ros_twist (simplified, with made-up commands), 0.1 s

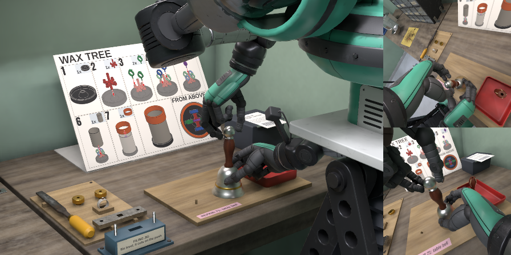R 452 -43 50, 46 65 -61, 82 -57 1, 41, tips 16 18 124, 24 73 125, 7 76 125, -10 43 56, -22 42 51. L 456 -40 156, -8 -22 -97, -42 -88 23, 29, tips 15 -25 124, 23 -69 125, 6 -69 126, -10 -40 66, -21 -39 60. Base. Camera -596 724 602, 80 -51 -32, -54 -84 0

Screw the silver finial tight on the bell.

right_twist: {linear: {x: 0.000, y: 0.000, z: 0.000}, angular: {x: 0.00, y: 0.00, z: 0.00}}
right_gripper: {position: 0.026}
right_thumb: {thumb_x: 0.000, thumb_y: 0.000, thumb_z: 0.000}
right_index: {index_x: 0.000, index_y: 0.000, index_z: 0.000}
right_middle: {middle_x: 0.000, middle_y: 0.000, middle_z: 0.000}
right_ring: {ring_x: 0.000, ring_y: 0.000, ring_z: 0.000}
right_little: {little_x: 0.000, little_y: 0.000, little_z: 0.000}
left_twist: {linear: {x: -0.008, y: 0.007, z: -0.002}, angular: {x: -0.04, y: 0.01, z: 2.23}}
left_gripper: {position: 0.021}
left_thumb: {thumb_x: -0.001, thumb_y: -0.021, thumb_z: 0.000}
left_index: {index_x: 0.000, index_y: 0.020, index_z: 0.000}
left_middle: {middle_x: 0.000, middle_y: 0.016, middle_z: 0.004}
left_ring: {ring_x: 0.000, ring_y: 0.000, ring_z: 0.000}
left_little: {little_x: 0.000, little_y: 0.000, little_z: 0.000}
cmd_vel: {linear: {x: 0.000, y: 0.000}, angular: {z: 0.00}}
